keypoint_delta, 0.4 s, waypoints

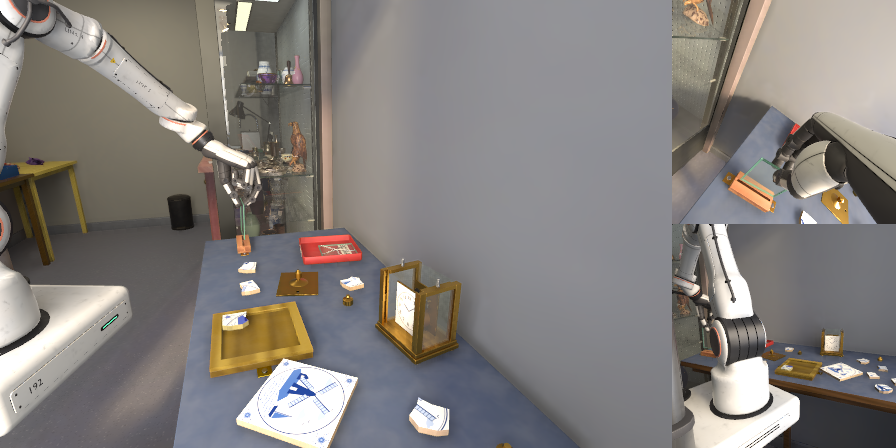R -292 247 1048, 4 100 2, 95 -5 30, 0, tips 21 57 176, 34 75 178, 8 77 178, -14 60 80, -31 59 73. Base. Camera 398, 0 30 96, 100 1 0

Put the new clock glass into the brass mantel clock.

R499489500501500500501500499t502515495i498493497m500494497r499501499l500500499 B499500500
